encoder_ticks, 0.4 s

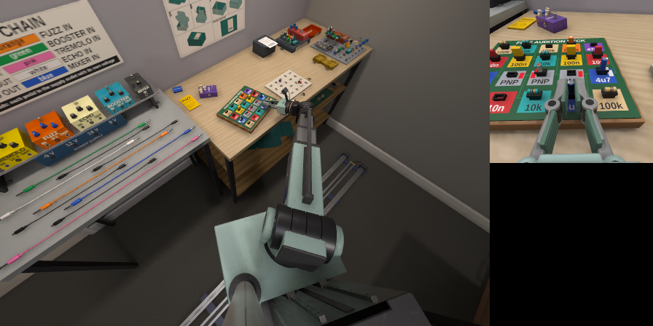R joints 31 73 100 100 79 -69 77, 757 -181 57, 72 63 -27, 66 -75 1, 8. Torso joints 687. Base. Camera 19 152 790, 47 -13 -87, -27 -96 0
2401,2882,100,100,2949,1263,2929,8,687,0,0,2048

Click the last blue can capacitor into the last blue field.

2400,2881,100,99,2955,1267,2930,23,688,0,0,2048
